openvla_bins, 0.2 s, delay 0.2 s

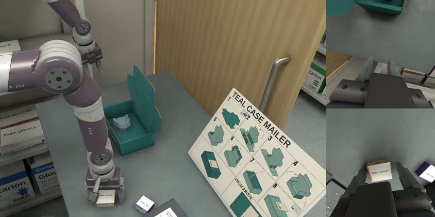R -179 282 941, -4 77 64, 100 0 6, 83. L -285 -146 1237, 8 71 70, -89 37 -28, 40. Base. Camera 846, 4 -76 -64

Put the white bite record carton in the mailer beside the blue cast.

128 128 128 127 129 127 39 128 128 128 128 128 128 109 128 128 128
